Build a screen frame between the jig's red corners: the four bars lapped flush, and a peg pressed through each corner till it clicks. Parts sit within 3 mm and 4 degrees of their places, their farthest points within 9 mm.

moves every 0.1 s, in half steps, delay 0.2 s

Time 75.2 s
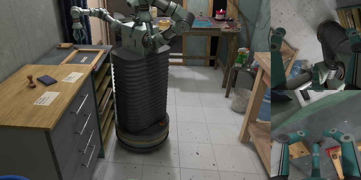C531 R360652745500600496554496416040t500473646i524514647m476514647e413606792 L505597569500600500401500516142t500582647i571459647m429459647e565575566

R500522491496454497500e476554493
R498518483496454497500e473546488
R495514478497454499500e465544483
R494510472497452499500e465538478
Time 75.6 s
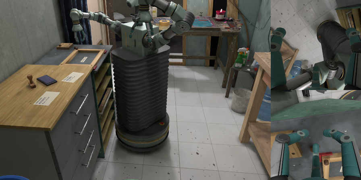C531 R360657745504600493574493433040t500473646i524514647m476514647e410616792 L505597569500600500401500516142t500582647i571459647m429459647e565575566

R492502468498452501500e463530475
R492498468499454503500
R491492466499456503500
R491486466500458504500
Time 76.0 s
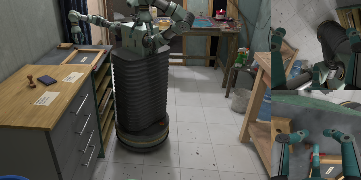C531 R359659740506600493590491457040t500473646i524514647m476514647e405623789 L505597569500600500401500516142t500582647i571459647m429459647e565575566

R491482466500458504500e467506468 Le497500499
R491480466500460504500e470500471
R490476469503462505500e472492470
R492472468503464505500e474490469
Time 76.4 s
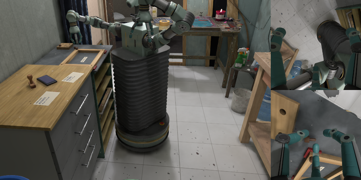C531 R357657734506600495598493481040t500473646i524514647m476514647e399625784 L505597569500600500401500516142t500582647i571459647m429459647e565575566

R493474474503470505500e478488473
R495474478503474505500e480488477
R495476482503476505500e484486479
R498476483503480505500
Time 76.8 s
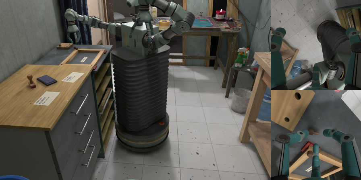C531 R355653729504600497600496502040t500473646i524514647m476514647e395624779 L505597569500600500401500516142t500582647i571459647m429459647e565575566

R497480486503484505500
R499482489502486504500
R499486494501490502500
R502490495501494502500
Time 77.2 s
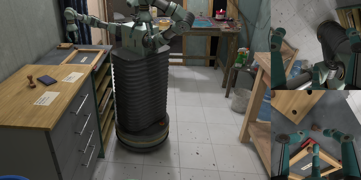C531 R354649726501600499599499514040t500473646i524514647m476514647e392622776 L505597569500600500401500516142t500582647i571459647m429459647e565575566

hold
R502496499
hold
hold
